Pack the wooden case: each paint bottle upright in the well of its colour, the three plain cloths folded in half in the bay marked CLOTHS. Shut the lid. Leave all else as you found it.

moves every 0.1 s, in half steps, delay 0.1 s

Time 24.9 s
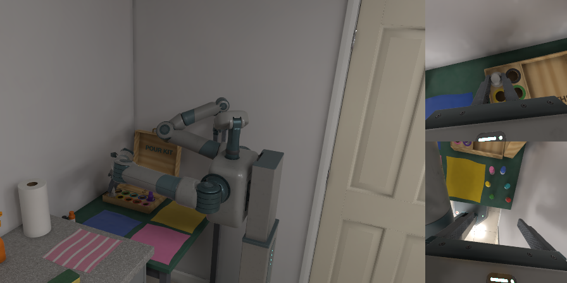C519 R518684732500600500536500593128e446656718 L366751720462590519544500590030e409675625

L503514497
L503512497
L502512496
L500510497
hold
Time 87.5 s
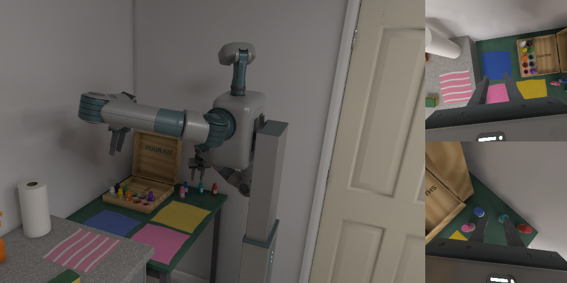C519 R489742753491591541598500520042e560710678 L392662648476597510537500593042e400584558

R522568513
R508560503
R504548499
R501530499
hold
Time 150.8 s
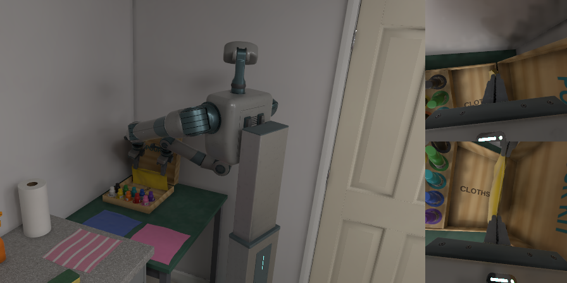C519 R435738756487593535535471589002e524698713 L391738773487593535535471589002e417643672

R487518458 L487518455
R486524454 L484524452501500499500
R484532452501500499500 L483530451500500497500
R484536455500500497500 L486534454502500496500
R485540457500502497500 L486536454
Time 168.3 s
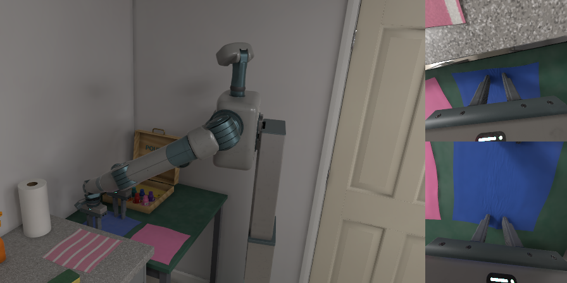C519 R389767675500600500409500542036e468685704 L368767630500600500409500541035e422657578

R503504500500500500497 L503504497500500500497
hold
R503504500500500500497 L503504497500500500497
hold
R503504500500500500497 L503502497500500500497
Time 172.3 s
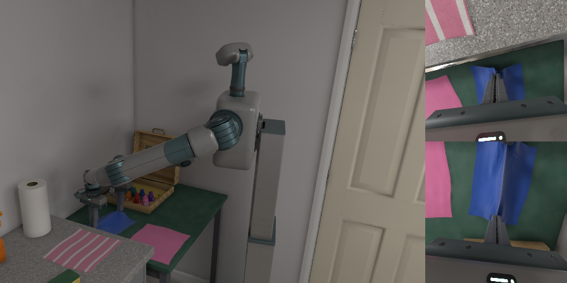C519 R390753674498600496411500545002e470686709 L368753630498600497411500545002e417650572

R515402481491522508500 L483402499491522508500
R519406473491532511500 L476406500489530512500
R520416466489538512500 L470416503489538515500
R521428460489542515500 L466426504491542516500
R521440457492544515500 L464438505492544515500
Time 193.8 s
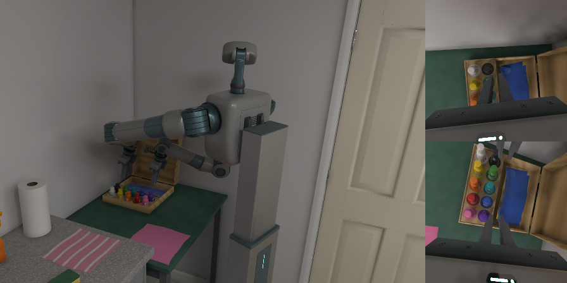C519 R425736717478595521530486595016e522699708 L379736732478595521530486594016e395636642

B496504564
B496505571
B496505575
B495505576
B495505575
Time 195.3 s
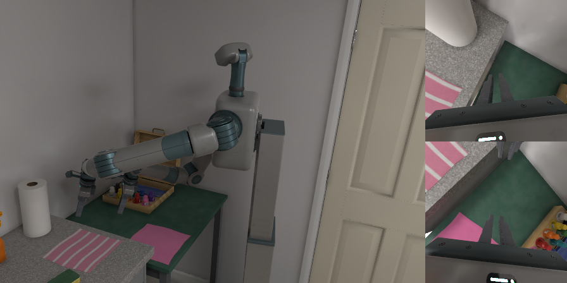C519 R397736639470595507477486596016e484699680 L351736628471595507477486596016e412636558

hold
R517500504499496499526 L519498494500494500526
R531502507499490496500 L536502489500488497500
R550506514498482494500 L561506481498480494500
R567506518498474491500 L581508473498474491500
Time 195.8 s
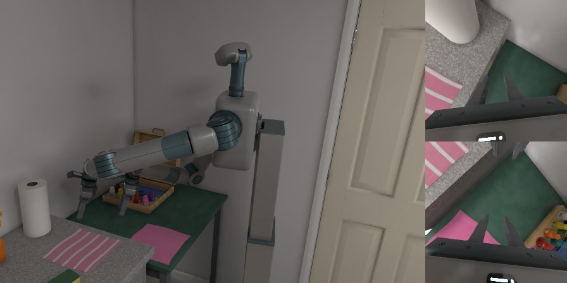C519 R400736640471596505474487596042e485699681 L354736627471596506474486596042e412636557

R582510520496468490500 L601510466496468490500
R594512521498462489500 L618512461496464487500
R598512523499460487500 L627512459496460487500
R599514521498460486500 L631512458498460486500
R597512521499460484500 L630512459498460486500
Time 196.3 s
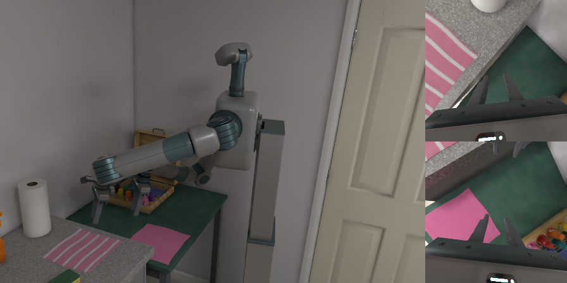C519 R416739644477597498452490587042e494703691 L374739621478597498452491587042e413638549

R595514520499460484500 L631512461501460486500
R591514518501460486500 L632514462501460486500
R590516517502460487500 L634514464502460485500
R586516515504460486500 L634518464502460485500
R583518512504460486500 L631520464504460486500
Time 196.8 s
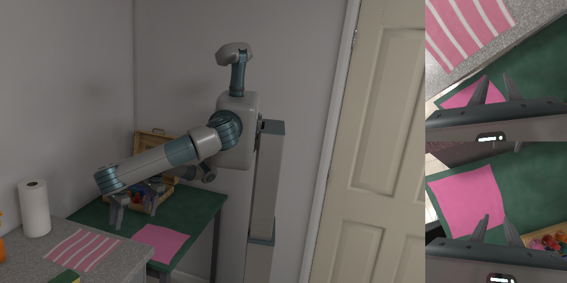C519 R434742647488599494430496571042e503705702 L400742613488599494429496571042e417643540

R579524510505460488500 L630524465505460488500
R575530506506460489500 L627530465506460489500
R567542500508462491500 L623540463508462491500e544546450
R560552495509464492500 L616552461509464492500
R549564491507468493500 L598564466507468493500
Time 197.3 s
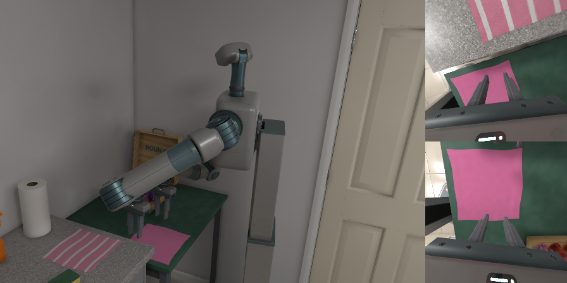C519 R449748649497600496413499549042e507705709 L425748606497600496413499549042e425651530

R537572491506474495500 L580572472506474495500
R524572494504482496500 L552572483504482496500
R513568499 L529568490
R507556502 L512556495
R504544502 L506542500
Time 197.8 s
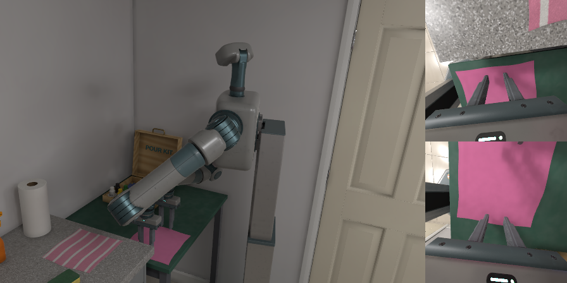C519 R454761647500600500407500536042e510705711 L437762602500600500407500536042e434661524

R503526500 L501526501
hold
R501504501
hold
hold
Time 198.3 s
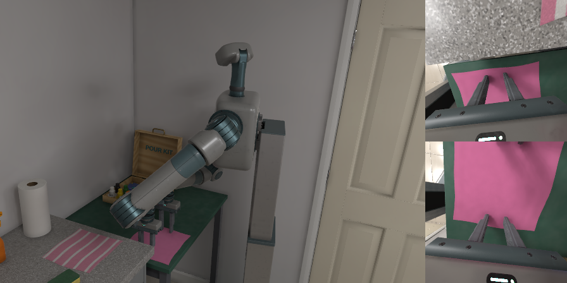C519 R455766647500600500407500536042e511705710 L437766602500600500407500535042e435664524

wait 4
L501498499
hold
hold
R503500500 L500500500
R503502500 L501504501
R503506500 L501506501
R501508501 L503506500
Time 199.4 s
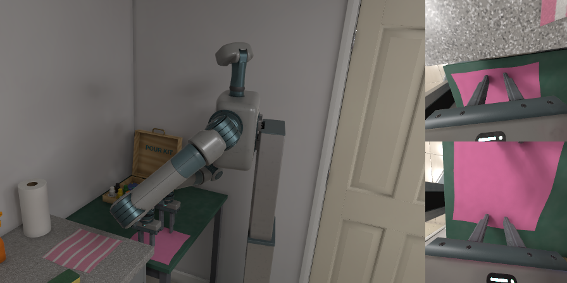C519 R455766647500600500407500536042e511705711 L437767601500600500407500536042e435664524

R500508500 L503506500
R500508500 L503508500
L503506500
hold
R500506500
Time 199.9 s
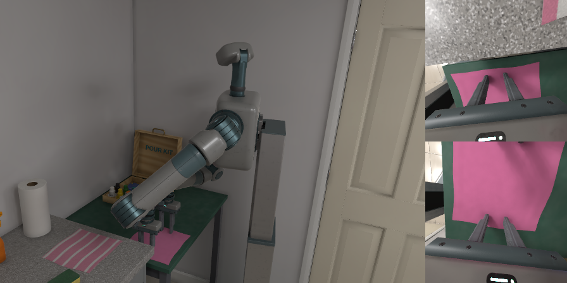C519 R455767647500600500407500536042e511705710 L437767602500600500407500536042e436664525

R500504500 L503504500
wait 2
R500504500499500501497 L503504500500500500497
hold
L503504500500500500497
R503504500500500500497
L503504500500500500497
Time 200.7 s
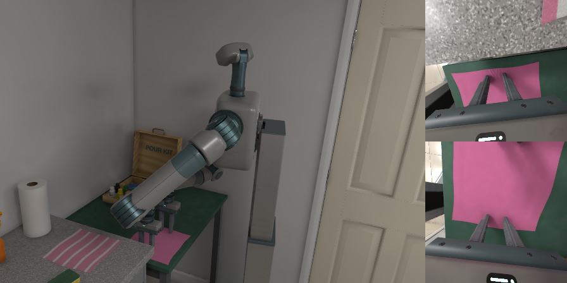C519 R455767648500600500407500536040e511705710 L437767602500600500407500535038e436664525

R503504500500500500497
L503504500500500500497
R503506500500500500497
L501506499500500500497
R503504500500500500497
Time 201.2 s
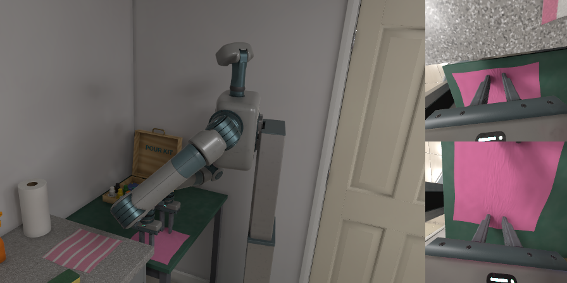C519 R455767647500600500407500536034e511705710 L437767602500600500407500535034e436664525

L501504499500500500497
R501506501500500500497
L500504500500500500497
R501506501500500500497
L500504500500500500497
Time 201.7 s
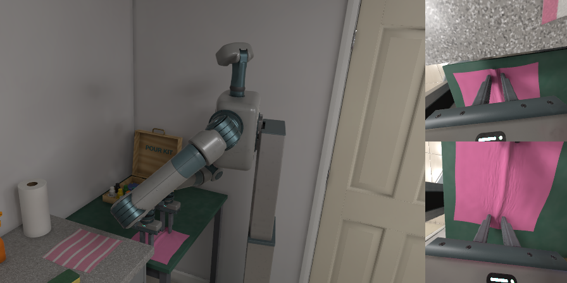C519 R455767647500600500407500536029e511705710 L437767602500600500407500536027e436664525

R501504501500500500497
L503506500500500500497
R501506501500500500497
L503504500500500500497
R503506500500500500497
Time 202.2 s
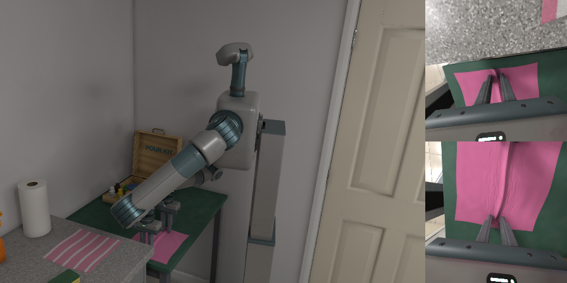C519 R455767647500600500407500536023e511705710 L437767602500600500407500536023e435664525

L501504499500500500497
R503504500500500500497
L501506499500500500497
R501506501499500501497
L501504499500500500497
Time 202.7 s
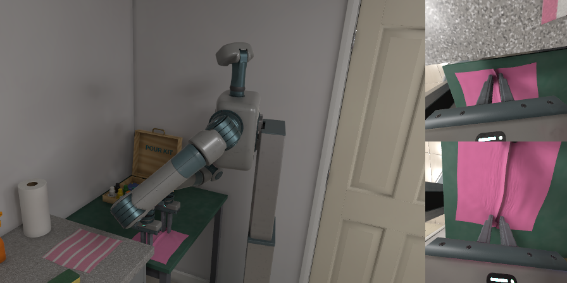C519 R455767647500600500407500536019e511705710 L437767602500600500407500536017e436664525

R501506501500500500497
L501504499500500500497
R501504501500500500497
L501506499500500500497
R503506500500500500497
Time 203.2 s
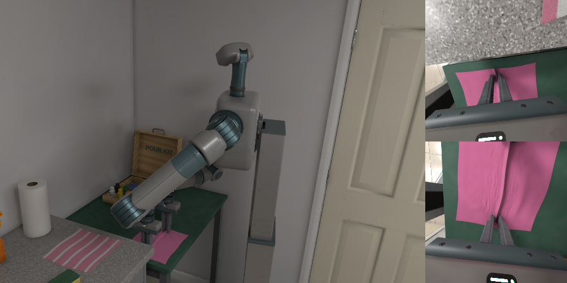C519 R455767647500600500407500536013e511705710 L437767602500600500407500536013e436664525

L501504499500500500497
R503506500500500500497
L503504500500500500497
R503506503500500500497 L503506500
hold
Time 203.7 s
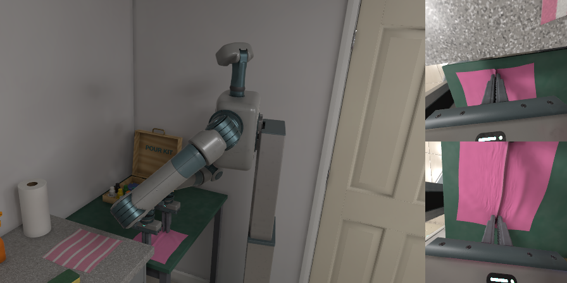C519 R455767647500600500407500536008e511705710 L437767602500600500407500536002e436664525

R503504503
hold
R503506503 L503504500
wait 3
L503506500
hold
hold
R500494503499502501497 L499492501500502500497
R497478503496504501500 L494478502497504500500
R493456504493506504500 L486456505496506501500
R490434504491508505504 L478434509491506502504
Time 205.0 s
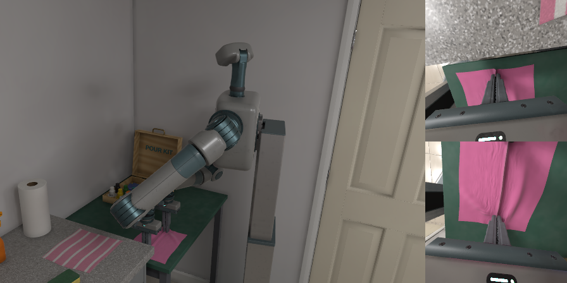C519 R454766647500600500407500536002e511705711 L437766602500600500407500536002e435664525

R487418504490510504500 L472416511490508504500
R483406505488510505500 L465406512487510506500
R478402506488512505500 L461400513487512506500
R476402506488514505500 L452402516487514506500
R467412505488518508500 L439410519485518508500
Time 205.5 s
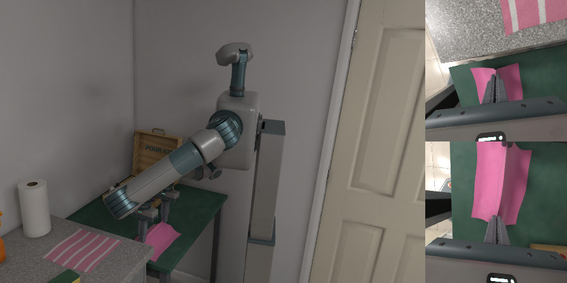C519 R451751648496600492409500542002e510704713 L431751604497600494409500542002e428657528

R461422505490524509500 L428422524487524509500
R454436506491528511500 L413436529488528511500
R450448504491530511500 L406450533491532511500
R446460503491532511500 L400460535492532512500e463450549
R442468501494534511500 L396466536494534514500
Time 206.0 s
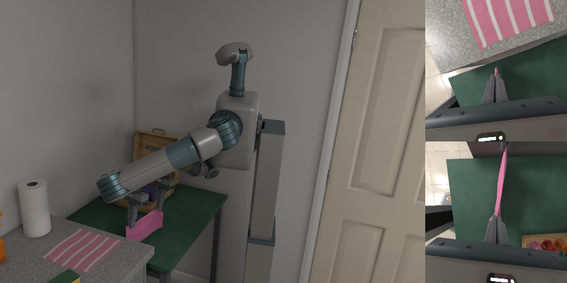C519 R443736649489598486417498556002e507704712 L416736608490599486417499556002e420646536

R441470499495536512500 L396470539494534514500
R438472499495536512500 L396470539495536512500
R438470499496536514500 L396470542496536514500
R435470499498534513500 L396468542498536513500
R432468496498534513500 L396468542498534513500
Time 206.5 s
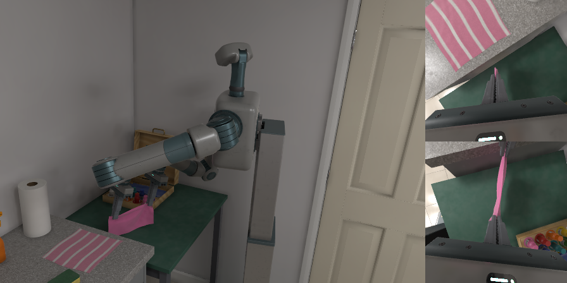C519 R431730649478597486433495574002e503704707 L395730616479597486433496574002e414638545

R429468496499534511500 L396468542498532513500
R427466496499532511500 L396468542501532513500
R425466497501532510500 L397466541502532511500
R424464496501532510500 L398464542504532510500
R424464496502530509500 L398462542504532510500
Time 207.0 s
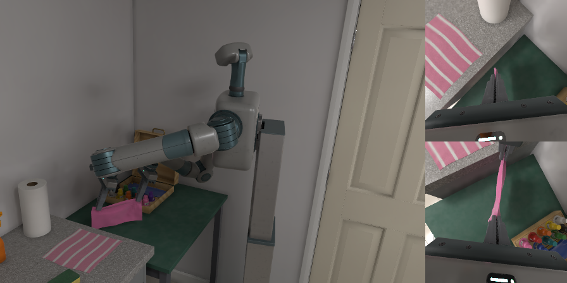C519 R416724648468594491452492587002e496703699 L374724624469595491451492587002e411631552

R427464496505528509500 L406464538504528510500
R432466496504526507500 L414466536504526510500
R441470497504522507500 L427470533504522507500
R451476496502520506500 L439474528502520506500
R463480498501514504500 L454480520502514506500
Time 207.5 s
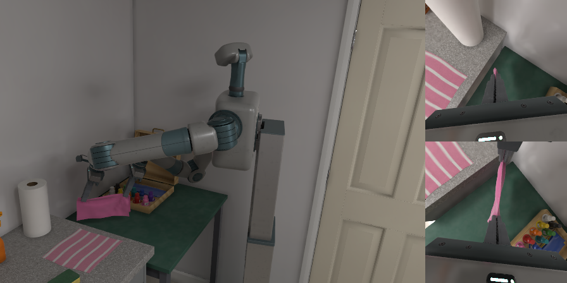C519 R401718647463593500470488595002e485699690 L355718632463593500469488594002e409627556

R473486500503512503500 L466484516501510504500
R484490501 L480490510
L491494505501504501500
hold
hold
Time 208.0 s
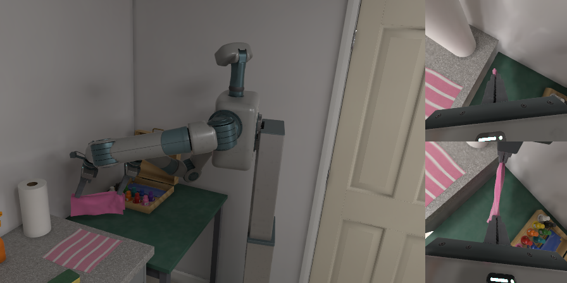C519 R395715647461592504477486596002e481697687 L348716635461592504476486596002e409626559

hold
L501498501
B500500498
B501499490
L501498501499500501500 B501498477
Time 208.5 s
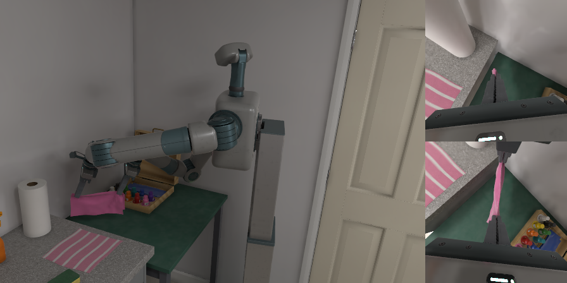C519 R395715647461592504478486596002e481697687 L348715635461592505477486596002e409626559

L503498503 B502497464
B502497452
R504498504 B503496442
B504495433
B504494428
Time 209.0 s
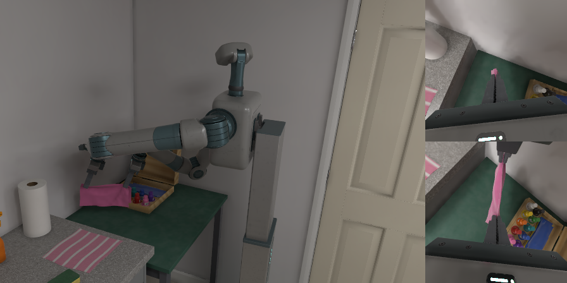C519 R400715669462592510492486599002e490697697 L351716664462592510491486599002e400626581

B504494425
B504494425
B504495427
B503495432
B503495439
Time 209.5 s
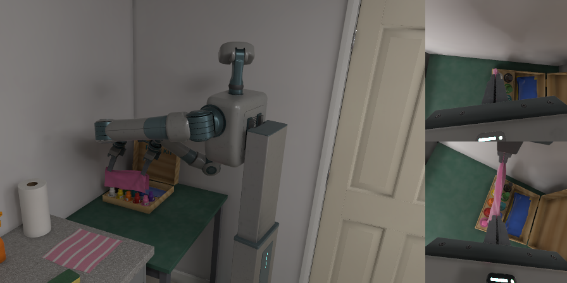C519 R416715710466592520519486597002e511697711 L369716718466592519518486597002e393626624

B502496448
B502497460
B501498473
B501499487
R500498497500500500500
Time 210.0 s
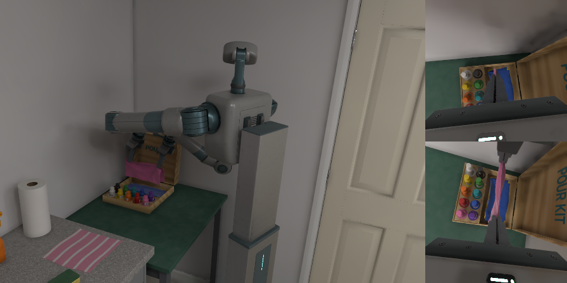C519 R433715732470592525536486592002e526697717 L388715749470592525535487593002e394626652

hold
hold
hold
hold
hold
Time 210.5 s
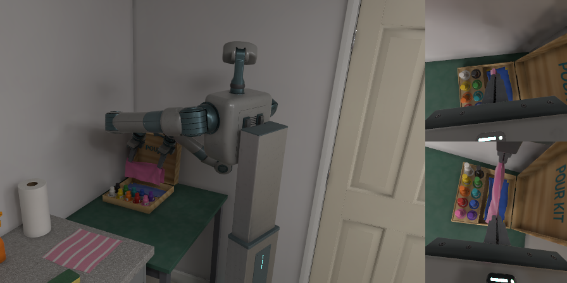C519 R433715733470592525536486592002e527697717 L388715749470592525536486592002e394626653

hold
hold
hold
hold
hold
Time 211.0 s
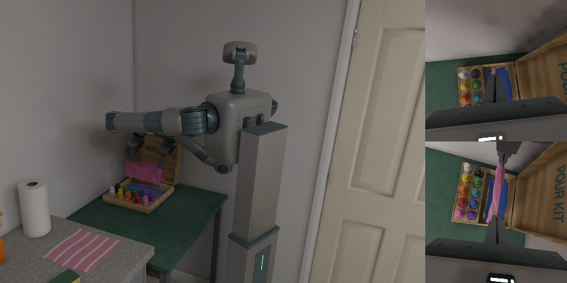C519 R433715733470592525536486592002e527697717 L388715750470592525536486592002e394626653

hold
hold
hold
hold
hold
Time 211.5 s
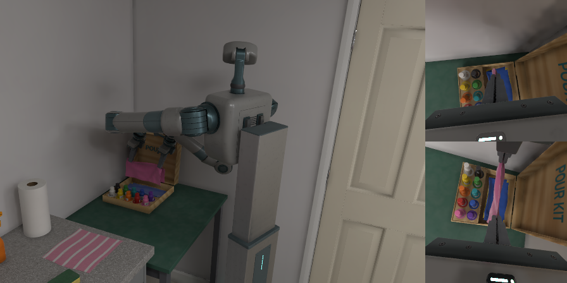C519 R433715733470592525536486592002e527697717 L388715750470592525536486592002e394626653

hold
hold
hold
hold
hold
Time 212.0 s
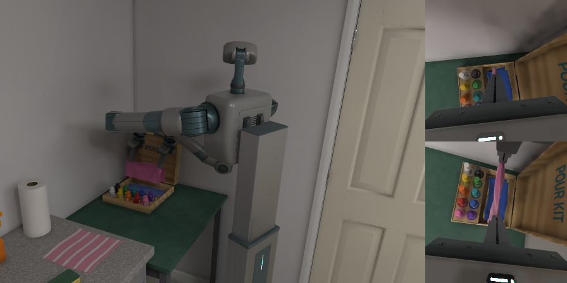C519 R433715733470592525536486592002e527697717 L388715750470592525536486592002e394626653

hold
hold
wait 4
R504504507501498499500 L504504507501498499500
R505514517504498496500 L506512516503498497500
R507524529506498492500 L508522530506500495500
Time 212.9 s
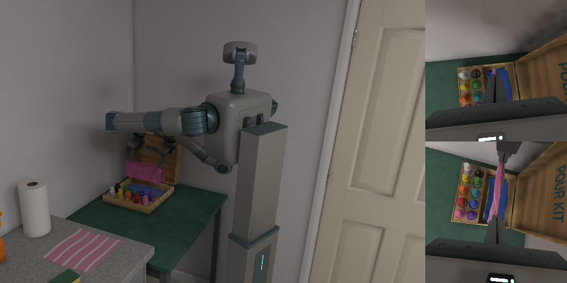C519 R433715733470592525536486592002e527697718 L388716750470592525536486592002e395626653

R508532539508500491500 L509530540509502492500
R509540549509502489500 L510540550511502488500
R510546556512504487500 L512546559512504487500
R512552559514504485500 L513552563514504485500
R515554559515504484500 L518554562515504484500
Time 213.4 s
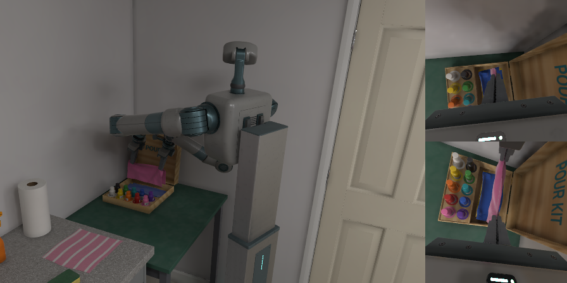C519 R434722741476592530535479591002e527696721 L389722758476592530535479591002e399631657

R518552556515504484500 L518552556516504485500
R520546552514504485500 L520546552516504485500
R520536546512502487500 L520538544513502488500
R517528541509502489500 L519526539510502491500
R515518532507502493500 L517518531507502493500
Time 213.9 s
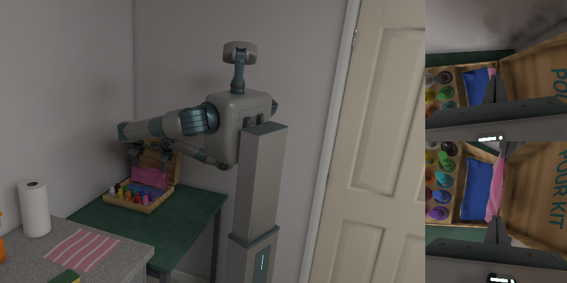C519 R437732752487591539534467588002e528695724 L392732770487591539534467588002e407641663

R511510525504502496500 L514508525
R509504516 L509504513
hold
L501498499503500500500
R501498499
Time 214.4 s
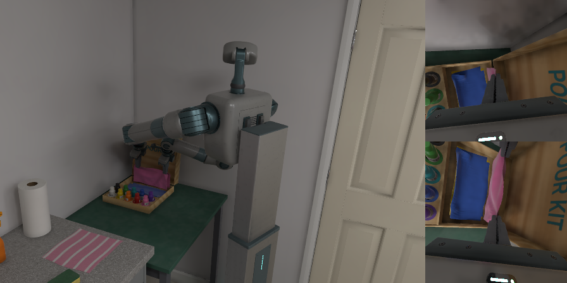C519 R439735757491590542534463587002e528694726 L394735774490590542534463587002e411644667

hold
L503498497500500500500
hold
hold
hold
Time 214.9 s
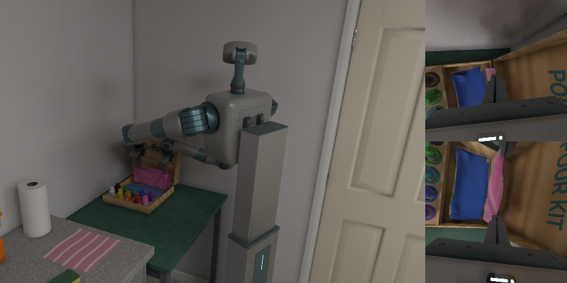C519 R439735757491590542534463586002e528694726 L394735774490590543534462586002e411644666

hold
hold
hold
hold
hold
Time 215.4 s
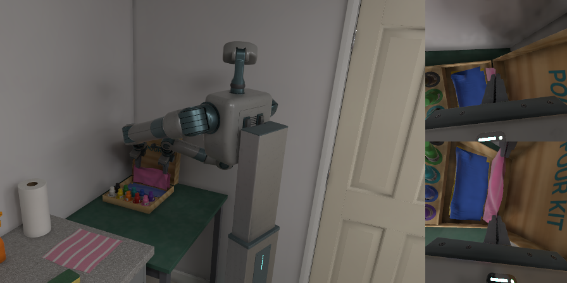C519 R439735757491590542534463586002e528694726 L394735774490590543534463586002e411644666

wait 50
R498502491 L498498491
R497504484 L494502484499498499500
R490510474 L490508474497500500500
R486514467 L488512465497500500500
R484520458499500501500 L487518458
R484526455 L484524455497500500500
